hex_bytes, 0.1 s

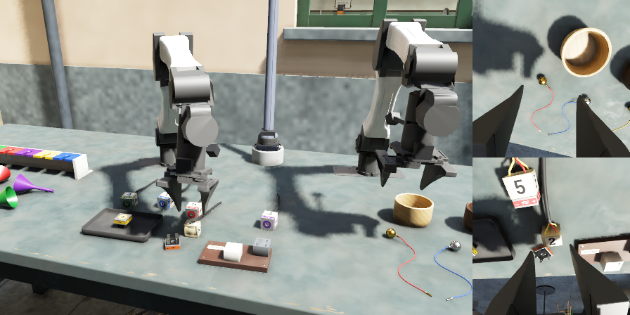R -92 383 742, -9 97 -23, 99 5 -16, 50. L 345 333 756, -2 100 0, 99 2 -14, 75. Camera 1246, 0 34 94, 100 0 0

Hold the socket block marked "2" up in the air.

81281687A7DB7E783A544800800800800800800000
